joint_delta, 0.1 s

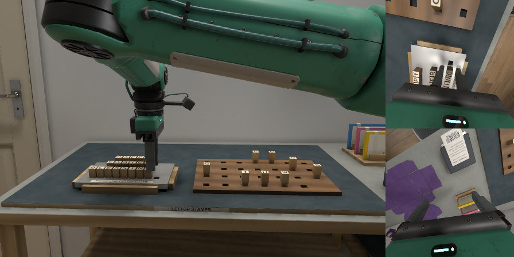R joints 106 8 -87 81 -75 97 -106, 574 64 247, 0 0 -100, 0 100 0, 110. L joints 56 112 -72 98 101 -74 90, 311 735 72, 1 0 -100, -97 -24 -1, 29. Torso joints 577. Base. Camera -357 418 320, 93 30 -22, 30 -95 -1

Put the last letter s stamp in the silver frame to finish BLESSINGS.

R500500500499500500499500 L495498540558490476569500 B500500500
